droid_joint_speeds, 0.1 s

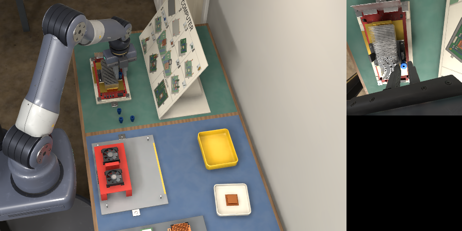R joints -49 44 81 0 55 -52, 381 369 878, 0 0 -100, 98 19 0, 20. Torso joints 484. Base. Camera 236 -845 2269, 17 57 -80, 98 -21 6

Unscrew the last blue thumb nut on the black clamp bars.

[-0.01, -0.02, 0.03, 0.00, -0.01, 2.25, 0.82, 0.000, 0.000, 0.000, 0.00]
